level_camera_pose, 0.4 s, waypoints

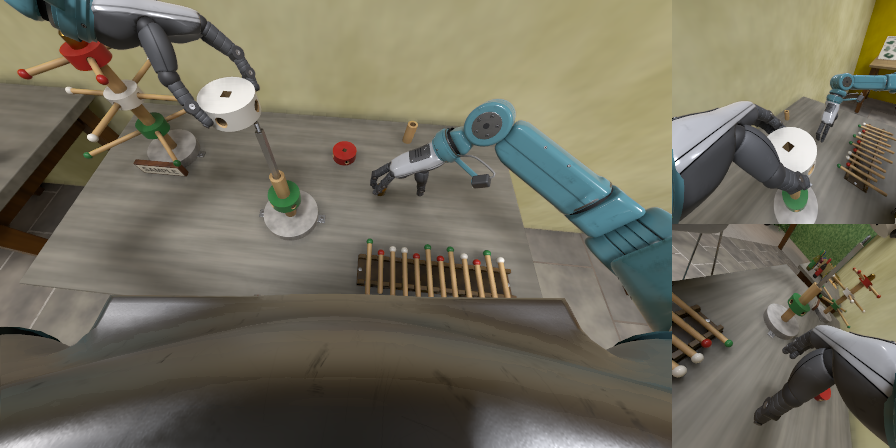R 152 465 305, 0 100 -1, -100 0 9, 94, tips 15 -8 124, 21 100 126, 4 102 125. L -153 215 294, 48 81 -34, -57 -1 -82, 72, tips 16 -3 124, 21 -90 125, 4 -90 125. Base. Head 0 65. Camera 598, 0 91 42, 100 0 0
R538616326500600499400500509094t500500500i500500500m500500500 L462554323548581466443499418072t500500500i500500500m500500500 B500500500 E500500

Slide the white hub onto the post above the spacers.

Ri500502499 L467556326549581467444500417057t500486500i500509501m500505500
